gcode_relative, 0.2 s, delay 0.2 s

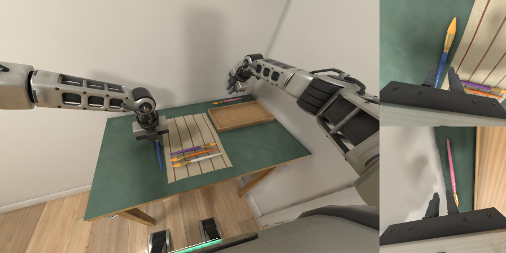R 681 -365 79, 47 4 -88, -88 -9 -47, 17. L 429 54 44, 0 0 -100, 11 -99 0, 28. Base. Head -12 48. Camera 117 -16 470, 65 -14 -74, -21 -98 0

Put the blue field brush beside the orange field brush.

T2 G91 G1 X0.8 Y0.0 Z-7.8
